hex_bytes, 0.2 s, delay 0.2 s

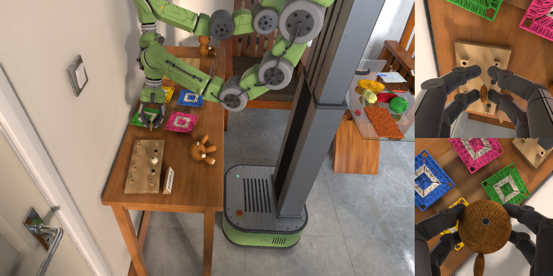R -214 660 1095, 7 95 -31, -71 -17 -68, 43, tips 19 -29 145, 18 30 145, -18 32 145, -18 -30 145. L -204 752 854, -12 95 -27, 99 15 8, 7, tips 18 12 146, 18 -11 147, -18 -12 147, -18 12 147. Base. Camera 1643, 1 70 72, 100 -2 0

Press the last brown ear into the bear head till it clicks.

800800800800800800C738008008008008008008008008008008008007FC7C579B90A81C989F13800800800800800800800811802800800800800800800
